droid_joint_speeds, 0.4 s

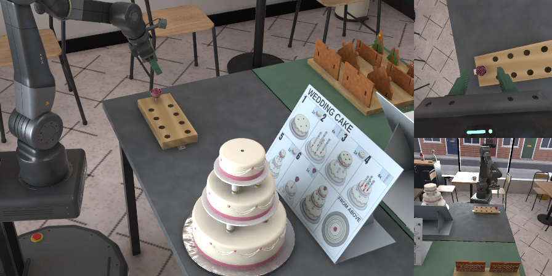R joints -48 11 104 -9 41 43, 415 263 968, 35 23 -91, 21 -96 -17, 56. Torso joints 343. Base. Camera 465 -1424 1913, 6 80 -60, 100 -7 0

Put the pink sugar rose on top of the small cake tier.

[-0.22, 0.43, 0.05, -0.37, -0.14, 0.24, 0.49, 0.000, 0.000, 0.000, 0.000]
